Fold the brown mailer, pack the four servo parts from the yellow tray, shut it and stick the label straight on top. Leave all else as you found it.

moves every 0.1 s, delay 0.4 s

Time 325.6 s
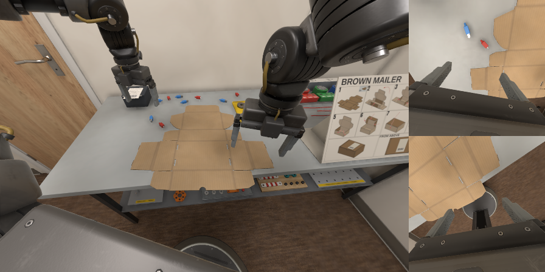C546 R534573305500600500596500474110e573472259 L441575364500600500596500474110e401499317

hold
R500499500 L500499500
R500497500e500497500 L500497500e500497500
R500493500e500493500 L500493500e500493500
R500489499e500489500 L500489500e500489500
R500486499e500486500 L500486500e500486500
R500483500e500483501 L500483500e500483500
R501481500e500480501 L500480499e500480500
R501477500e500478500 L500477500e500478500
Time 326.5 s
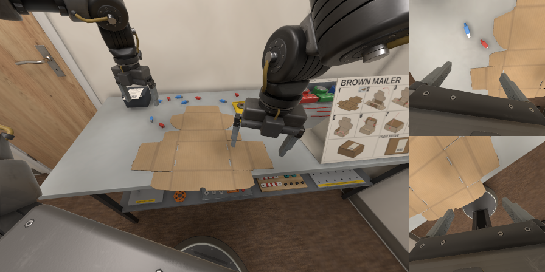C546 R534573305500600500596500474110e573471259 L441575364500600500596500474110e401498317

R500475499e500477498 L500474500e501477499
R500473500e500477497 L500473500e501476499
R500475500e500477498 L500475499e501476499
R500477500e500478500 L500478499e500478500
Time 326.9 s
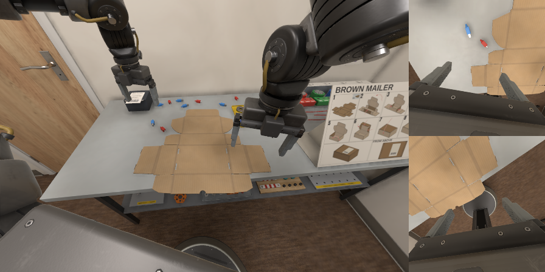C546 R534573305500600500596500474110e573471259 L441575364500600500596500474110e401498317

R500479500e500479501 L500479500e500479501
R500479500e500479501 L500479500e500479501
R500479500e500478500 L500479500e500478500
R500478500e500478500 L500478500e500478500
